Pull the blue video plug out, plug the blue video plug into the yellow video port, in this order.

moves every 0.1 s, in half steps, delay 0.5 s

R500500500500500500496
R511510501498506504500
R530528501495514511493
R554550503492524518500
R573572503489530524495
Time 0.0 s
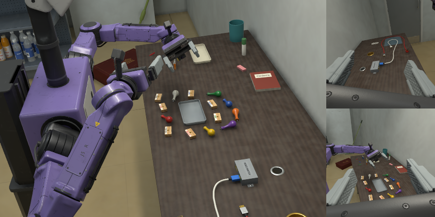C533 R475632517529507595593477473094e416678414 L505679604522507403410540483094e413677682

R582586503486534525500
R585594502486536526496
R583598501486538526500
R581602502487540529495
R577606501487540529500
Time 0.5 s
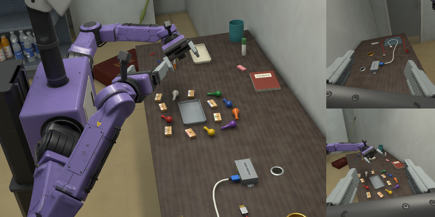C533 R484640518540515590591485462081e416677414 L505679604522507403410540483094e413677682

R572608501485538528496
R568612501486538526500
R563612498486538526495
R558616498486540526500
R554616498486540526496
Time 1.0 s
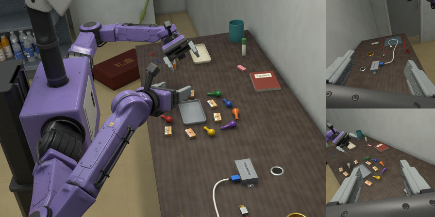C533 R501661519557533575580497440068e422673414 L505679604522507403410540483094e413677682

R549618499485540528500
R545620499487538529496
R538622498487538529500e583472541
R536624499486538526495e587480545
R534622498486538526500
